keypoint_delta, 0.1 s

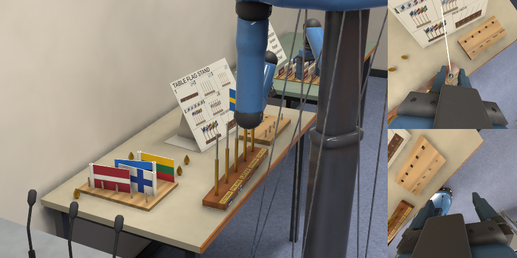R 516 832 2502, 0 100 0, 89 0 45, 94. L 239 837 2208, -17 88 45, 95 3 30, 31. Base. Camera 1865, 0 40 92, 100 1 0

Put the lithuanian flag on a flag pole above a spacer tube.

R500500500 L500469500500501500500500500 B500500500
